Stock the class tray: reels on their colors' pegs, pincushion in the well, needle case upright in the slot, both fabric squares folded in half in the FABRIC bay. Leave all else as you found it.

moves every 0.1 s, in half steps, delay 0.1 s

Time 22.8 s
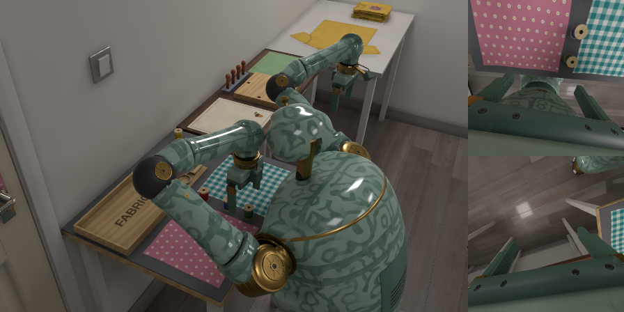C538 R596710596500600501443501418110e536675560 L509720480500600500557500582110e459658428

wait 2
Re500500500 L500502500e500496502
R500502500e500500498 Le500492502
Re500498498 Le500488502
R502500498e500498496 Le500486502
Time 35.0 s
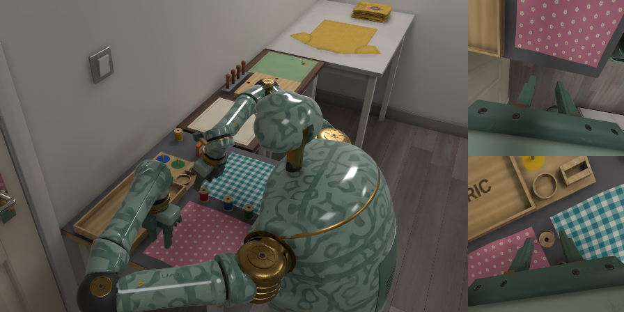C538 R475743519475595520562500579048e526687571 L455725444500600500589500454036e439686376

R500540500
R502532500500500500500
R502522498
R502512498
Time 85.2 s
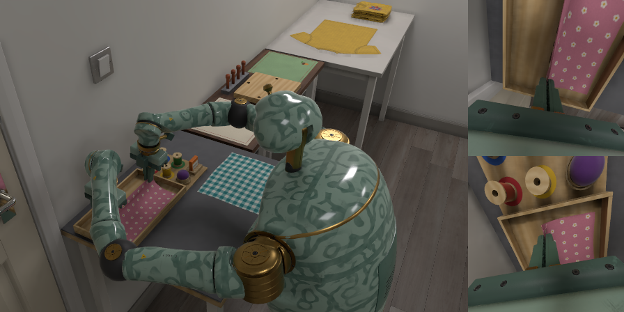C538 R430744528488599506588513455002e505693551 L407743482488599506588513455002e438705412

R467532517 L467532517
R473528513 L471528515
R479520510 L479522510
R488508505 L488512503
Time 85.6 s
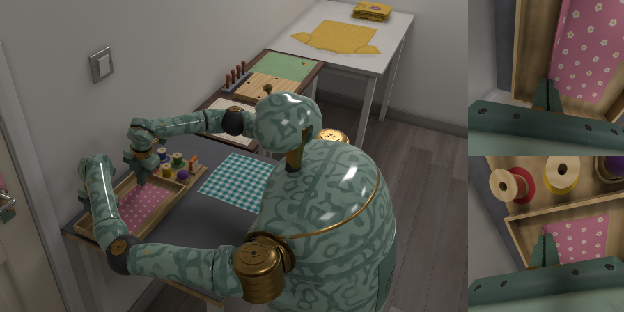C538 R423750532487599506588514455002e501697546 L400749486487599507588514455002e440708418

hold
R502500500
hold
hold
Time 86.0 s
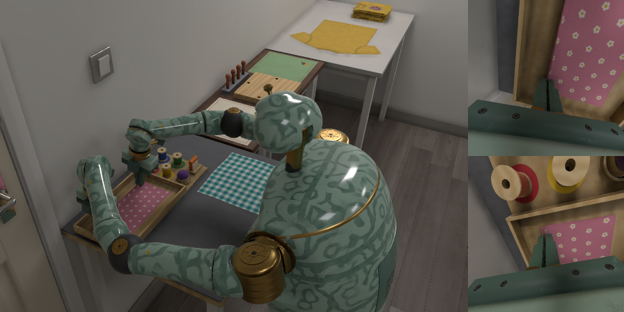C538 R422751532487599507588515455002e500697544 L399750486487599507588515455002e440708420

R500500500500500500518 L502500500500500500518
hold
L502500500
hold
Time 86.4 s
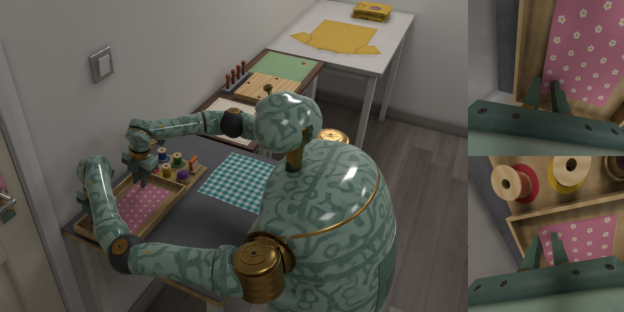C538 R422751532487599507588515455020e500698544 L399750486487599507588515455020e440708420

R502496500 L502498500
R502484500 L500486500
R502468500 L500470500
R502442500 L502442500
R508424501 L508426503
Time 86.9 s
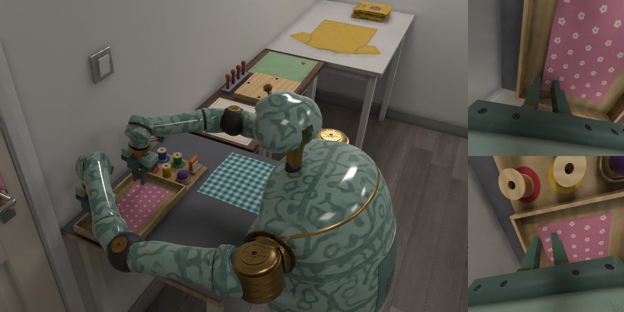C538 R422745532487599507588515455020e500694544 L399743486487599507588515455020e440705420

R537432511 L540436514
R572456521498500498500 L575458525498500498500
R599480533495502494500 L597480533498500496500
R614494536 L610494536497500494516
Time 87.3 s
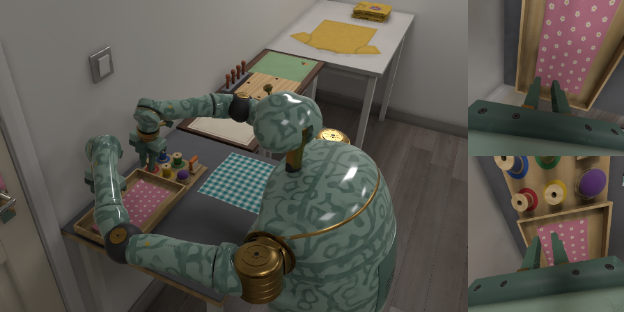C538 R436734537488599506588513455020e510688557 L413734491488599506588514454020e440699421

R618502535497500494500 L614502536497500494500
R620504537497500492516 L618502537497500494500
R620504537497500492500 L618500539497500494500
R620504537497500492500 L618502537497500494500
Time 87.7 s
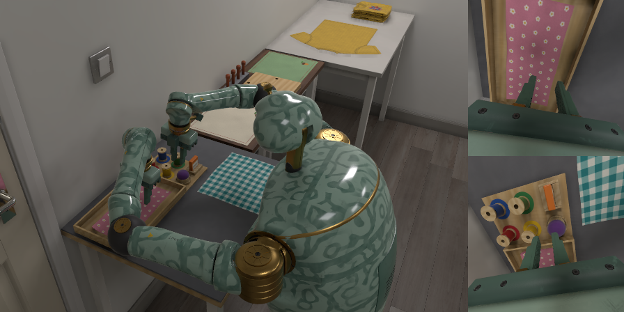C538 R457735543491600504588510454036e525689570 L434734498491599504588510454036e441698424

R622504537497500492500 L618502537497500494500
R620504535497500494500 L618502537497500492500e527494552
R618504535497500494500 L618502537
R620504537497500492500 L618502537499500494500
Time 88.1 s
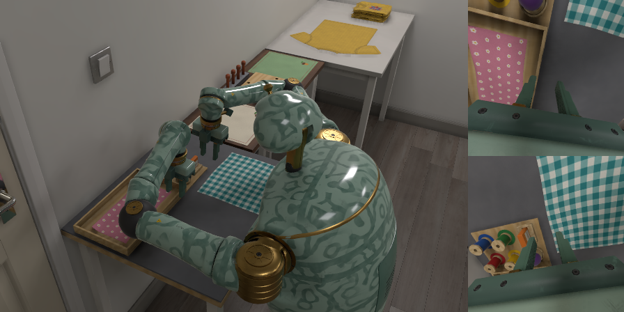C538 R483736552494600503589506454036e547690581 L460735506495600502589505454036e445695434

R620504537497500492500 L616502535499500494500
R618510535497500494500 L612508536497500494500
R605524530497500494500 L601520533
R589538526 L589534528500502496500
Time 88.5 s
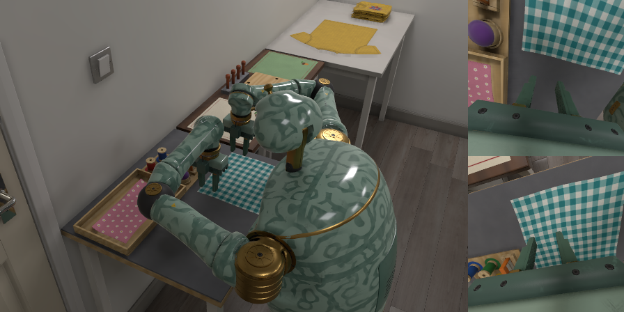C538 R508738559498600501589502454036e573691583 L484737514498600500589501454036e454692447

R570552522 L572548521
R556556517 L556552515e528544525
R539546510500500498500 L537544511
R523530506 L523530506
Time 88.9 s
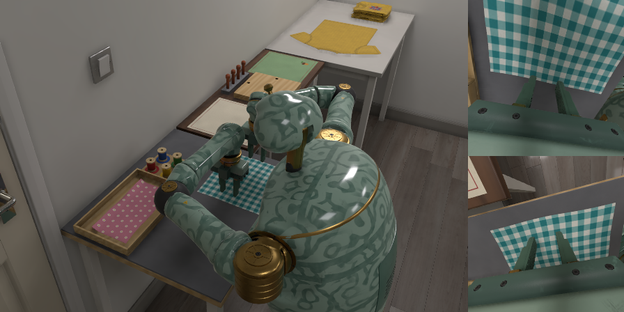C538 R522749564500600500589500454036e591694580 L498748518500600499588500453036e462698456

R510514503 L510514501
hold
R502500500
L500498500
R500500498 L500500500
R500510498500502500500 L500508498
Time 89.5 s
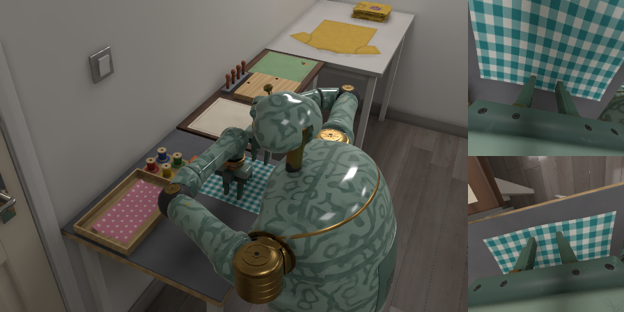C538 R524752565500600500589500454036e595695579 L500751519500600500589500453036e464701457

R500518498 L500518496
R500520498 L500520498
R500518498 L500518498
R500512500 L502512498
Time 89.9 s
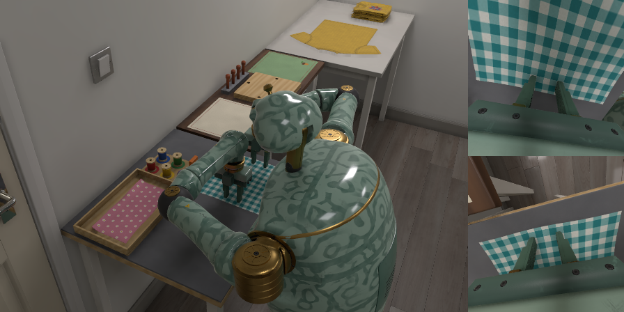C538 R524755564500600500588500453036e594695579 L500754519500600500588500453036e464704457

hold
R502510500
R502506500500500500490 L500508500498500500490
R500506500500500500490 L500506498498500500490
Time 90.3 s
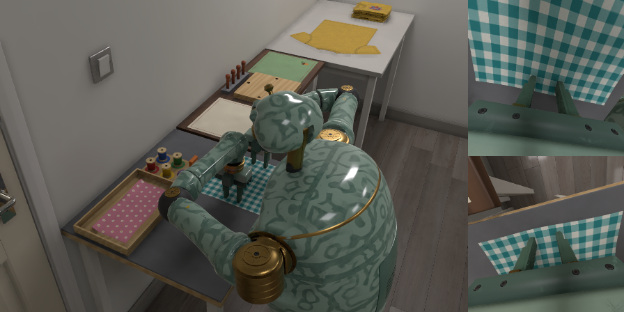C538 R524755564500600500588500453036e594695579 L500754519500600500588500453034e464704457

R500504500500500500490 L502504498500498500490
R500504500500500500490 L500504500500498500490
R500504500500500500491 L500506500498500500490
R500504500498500500491 L500506500498500500491
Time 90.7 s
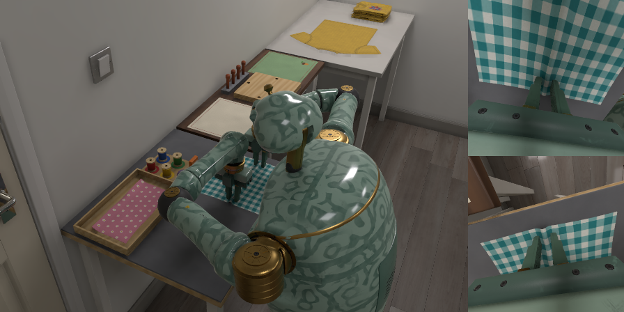C538 R524755564500600500588500453019e594696579 L500754519500600500589500454018e464704457

R500504500498500500495 L500506498500500500493
R500504500500500500495
hold
hold
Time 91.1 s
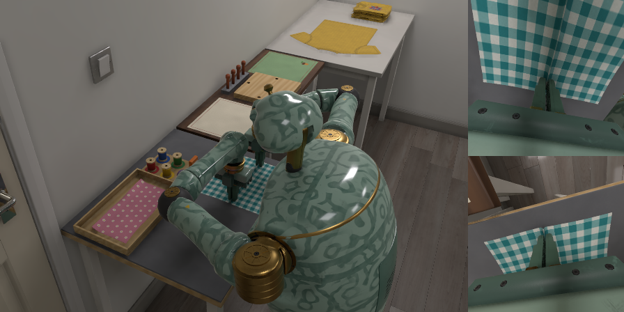C538 R524755564500600500588500453003e595695579 L500754519500600500589500454004e464704457

R502492500 L500492500
R502476500 L500476500
R500446500 L500448500500500500495
R500424496 L500424498
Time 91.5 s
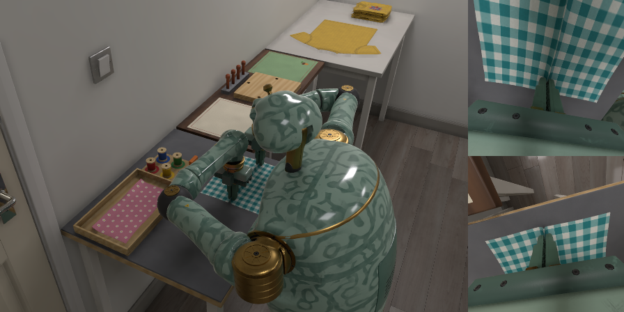C538 R524752565500600500588500453002e595695579 L500751519500600500589500454002e464700457

R495412492 L493412493
R486410483 L487410485
R468422463 L469422465
R452440442 L453440444e453460446
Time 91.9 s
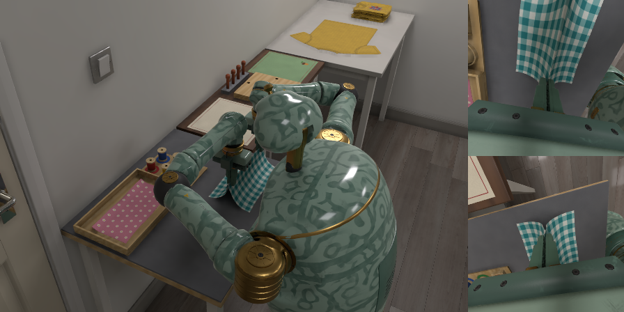C538 R522735563499600500588500453002e592693580 L499734517500600500589500454002e462689456

R439462427500498498500 L439462427e444482435
R432478420 L434480420
R432486418e386484503 L432488418
R434486420e387486492 L432488418
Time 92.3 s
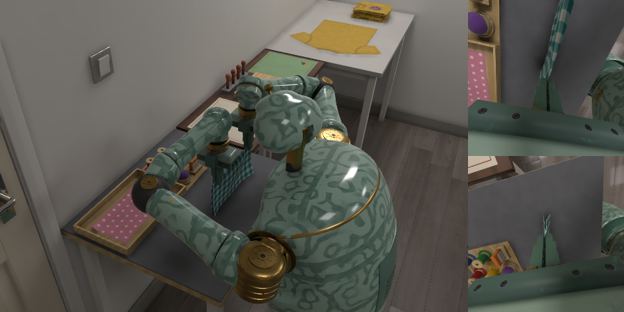C538 R510726548500600500589500454002e571689583 L487725503500600501589501454002e451683442

R432486418e384488483 L432488416498498500500
R432488418e387490474 L432488416
R432488420 L432488418
R434486420498498502500 L434488418
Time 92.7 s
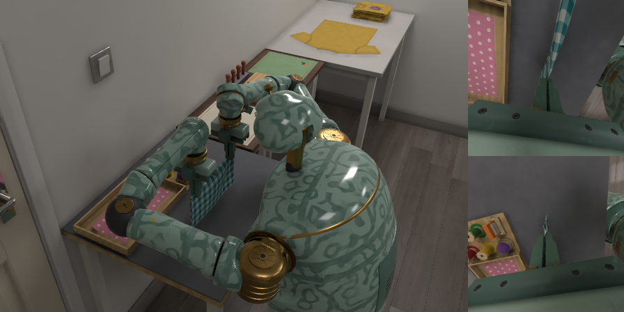C538 R494723529501600500589499454002e540686578 L471722483500600501589500455002e439682417

R432486420 L432488418
R429488424 L429490422e488512409
R420492443500500502500 L420494439
R416498466503500506500 L416502462498500504500
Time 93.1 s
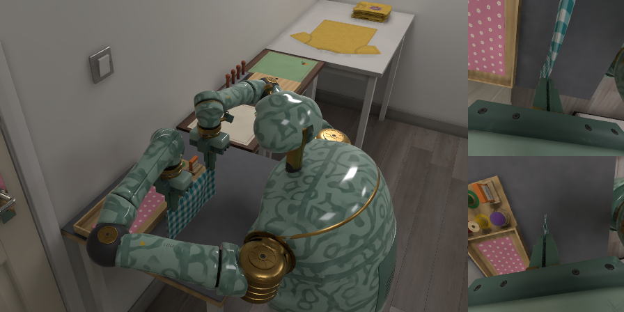C538 R478720512500600500589500454002e520683566 L456719467500600501589501455002e437684398

R415508498503500508500 L417510494501500506500
R420516525503500508500 L419518520503500508500
R425522537503500508500 L425524533503500508500
R433526538503500508500 L435530534503498508500e499542530
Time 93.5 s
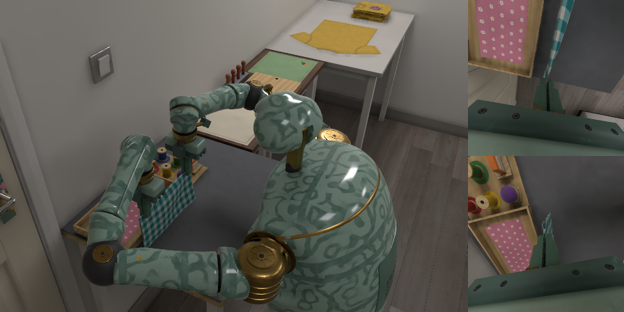C538 R461722512497600502589504454002e513683560 L438721467497600502589504454002e436689398

R441530534503500508500 L440532530503498508500e499546532
R443532533503500508500 L444536527503500506500
R445536533503500506500 L446540527503500506500
R447538531503500506500 L448542527503500508500
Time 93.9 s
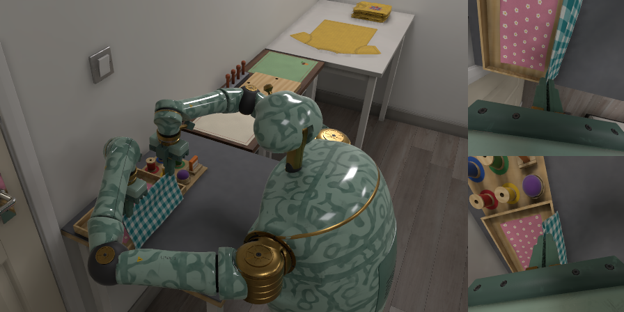C538 R447729519492600504588508454002e510686557 L425728473493600504589508455002e436698404

R450538529503500506500 L452542527
R452540529503500506500 L454544524503500506500
R454540528503500506500 L454544522503500506500
R456540526503498506500 L456544522503500506500
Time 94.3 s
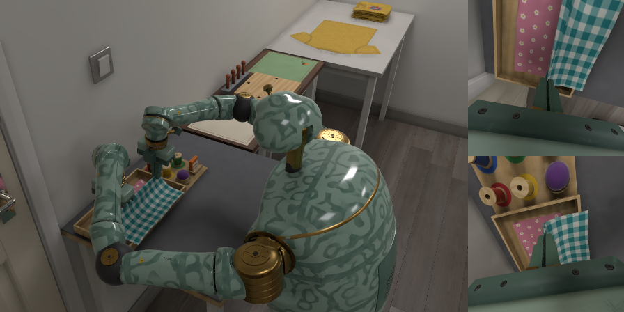C538 R436738524489599505588512454002e506691553 L414736479489599506589512455002e438706410

R460536526 L462538522
R464534523502500504500 L466534519
R468528521 L467532517
R470528521 L469532517
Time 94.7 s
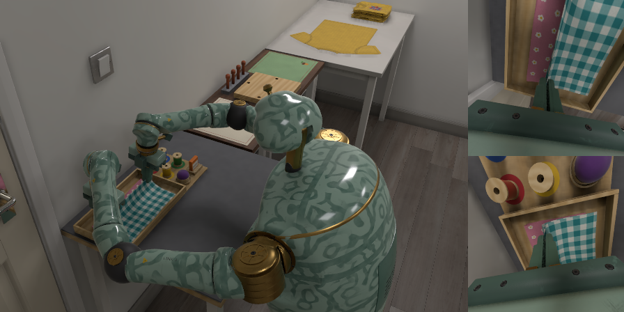C538 R428745529487599506588514455002e503695548 L405744483488599507588514455002e440710417

R473524517 L473528515
R479518514 L481522510
R489508509 L490512505
hold
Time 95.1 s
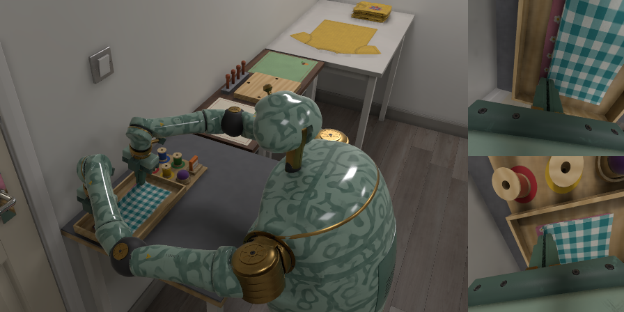C538 R422750532487599506588514455002e500697544 L399749486488599507588514455002e441711421

hold
hold
R502498500500500500518 L500500500498500500518
hold
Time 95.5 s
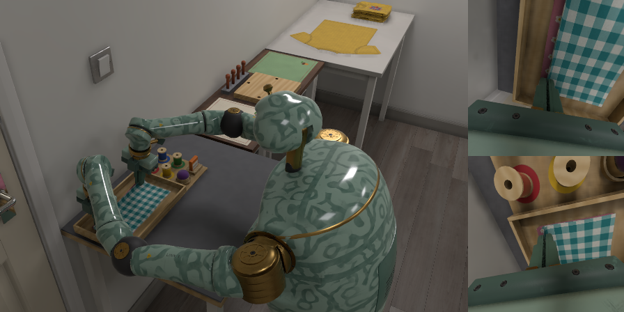C538 R422750532487599506588515455010e500698544 L399749486487599506588514455004e442711421

L502498500500500502500
hold
R500492498 L502494498
R500482500 L500482500
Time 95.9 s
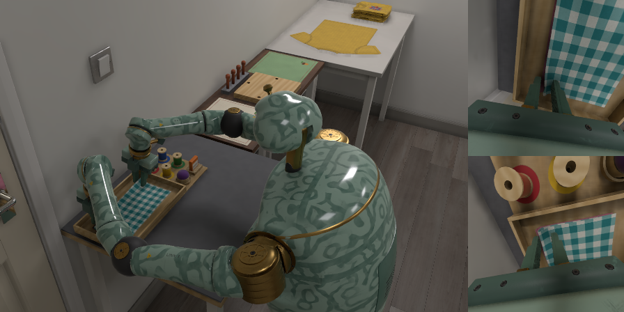C538 R422750532487599506588515455020e500697544 L399749486487599506588515455020e441711421

R502462500 L500462500
R502438500 L500440500
R510424495 L510426495500500498500
R525424486500500498500 L529426487
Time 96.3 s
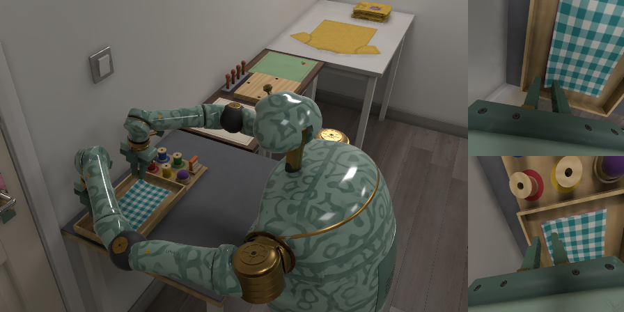C538 R423738532487599506588515455020e501690544 L400738486487599507588514455020e440705421

R552438475497500494500 L552440475497500494500
R579458461495500490500 L577458463495500492500
R596474451495500488500 L594472453495500490500
R602478448495500488500 L600478451495500488500
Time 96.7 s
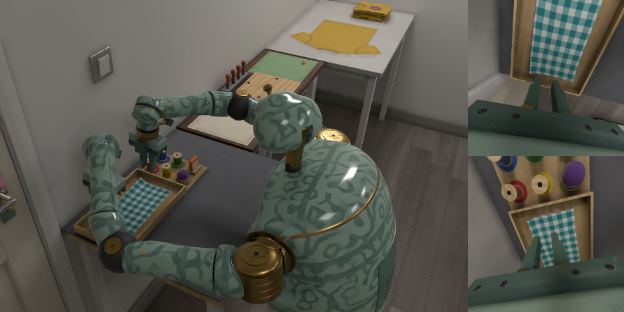C538 R437729524492600504589509455020e507685553 L415728479491600504589510455020e437699411

R598478451495500488540 L596480451495500486540
R588482456495500490500 L584482456495500488500e496472456
R569488465495500490500 L565486466495500490500e499480470
R546492478 L544490478
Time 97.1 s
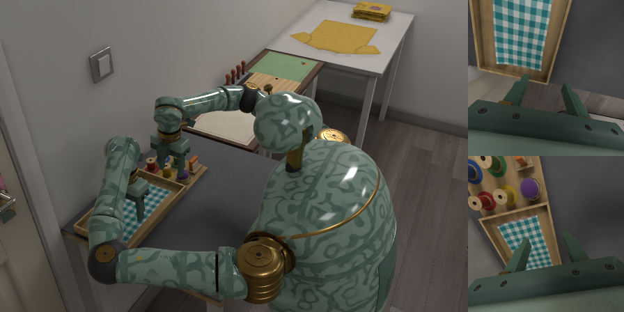C538 R454725516497600501589503455060e512683558 L431725470497600501589503455060e436694402

R525496488 L525494488497500494500
L512498495
hold
hold
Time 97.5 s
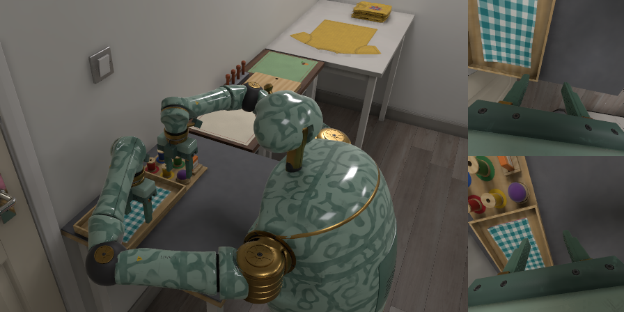C538 R459725514499600500589501454060e513683560 L436724468500600500589500455060e436692399

hold
hold
R502498500
hold
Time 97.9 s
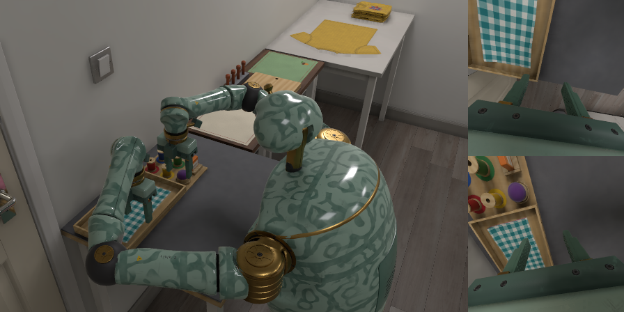C538 R459724514500600500589500455060e513683560 L436724468501600500589499455060e436692399

hold
hold
hold
hold
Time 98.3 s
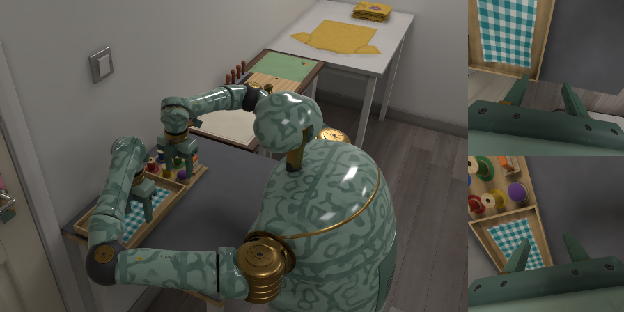C538 R459724514500600500589500454060e513683560 L436724468501600500589499455060e436692399

done
